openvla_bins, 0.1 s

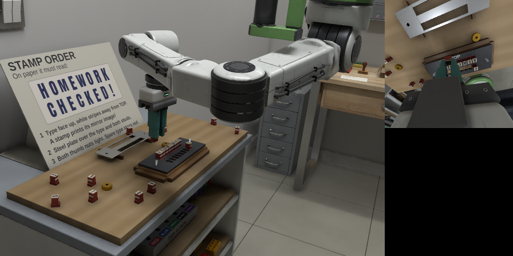R -93 10 1050, -7 93 36, 58 -25 77, 13. Base. Camera 487, 7 -93 -35

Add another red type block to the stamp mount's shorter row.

135 127 129 126 160 141 0 128 128 128
